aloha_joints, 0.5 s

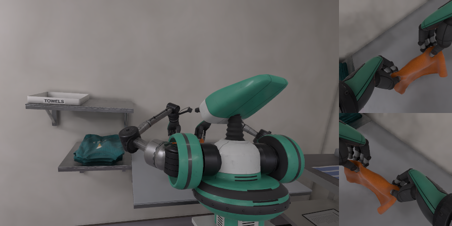R joints 98 34 -64 93 79 -93 55, 553 -61 975, -34 18 -92, 94 11 -33, 2, tips 17 40 124, 24 58 126, 3 56 125, -12 49 120, -28 53 109. L joints 99 37 -65 96 80 -91 54, 549 74 975, -32 -18 -93, -94 13 31, 3, tips 18 -41 123, 22 -60 125, 3 -58 125, -12 -53 120, -27 -55 109. Torso joints 162. Base. Camera -509 410 1354, 95 -24 -19, -22 -97 9
[1.721, 0.653, -1.136, 1.672, 1.401, -1.591, 0.942, 0.03, 0.018, -0.041, 0.123, 0.022, -0.060, 0.125, 0.003, -0.058, 0.125, -0.012, -0.053, 0.120, -0.027, -0.055, 0.109, 1.715, 0.592, -1.123, 1.619, 1.383, -1.621, 0.955, 0.02, 0.017, 0.040, 0.124, 0.024, 0.058, 0.126, 0.003, 0.056, 0.125, -0.012, 0.049, 0.120, -0.028, 0.053, 0.109, 0.162, 0.000, 0.000, 0.000]

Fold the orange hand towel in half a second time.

[1.709, 0.649, -1.137, 1.655, 1.415, -1.593, 0.926, 0.00, 0.020, -0.069, 0.108, 0.020, -0.042, 0.118, 0.004, -0.050, 0.121, -0.012, -0.053, 0.120, -0.027, -0.055, 0.109, 1.708, 0.586, -1.127, 1.607, 1.392, -1.628, 0.944, 0.00, 0.019, 0.071, 0.108, 0.020, 0.038, 0.118, 0.004, 0.047, 0.120, -0.012, 0.048, 0.119, -0.028, 0.053, 0.109, 0.162, 0.000, 0.000, 0.000]
